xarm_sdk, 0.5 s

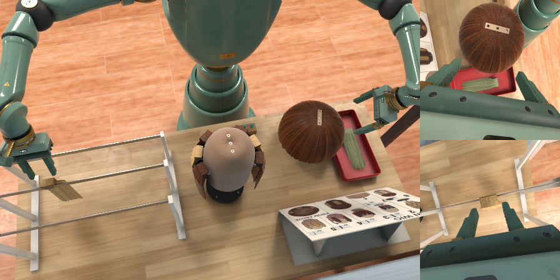R 507 -618 316, 38 0 -93, 0 -100 0, 48. L 479 364 236, -18 -46 -87, -93 38 0, 110. Base. Camera 920 -231 1205, -42 9 -90, 20 98 0
right.set_servo_cartesian([507.4, -618.0, 315.8, 179.8, -22.3, 0.1])
right.set_gripper_position(371)
left.set_servo_cartesian([479.2, 364.4, 236.0, -179.7, -29.8, -112.4])
left.set_gripper_position(850)
base.move(0.0, 0.0, 0.0)

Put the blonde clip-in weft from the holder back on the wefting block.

right.set_servo_cartesian([516.0, -616.5, 297.7, 179.8, -22.3, 0.1])
left.set_servo_cartesian([479.4, 364.6, 235.8, -179.7, -29.8, -112.4])
base.move(0.2, 0.2, 0.0)
